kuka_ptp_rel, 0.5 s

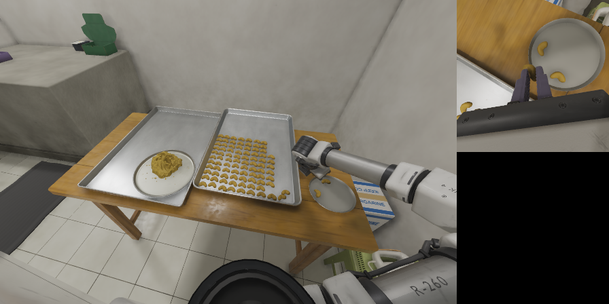R joints 65 107 -107 116 -118 72 103, 763 -173 83, 41 -41 -82, -69 -72 1, 13. Torso joints 521. Base. Camera 248 25 616, 68 22 -70, 30 -95 0

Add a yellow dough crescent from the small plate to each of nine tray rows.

PTP_REL {A1 -3.27, A2 -1.33, A3 -0.52, A4 -7.06, A5 6.22, A6 -24.43, A7 -39.76}
GRIP(11.2)
SET_torso({t1 -1.1})
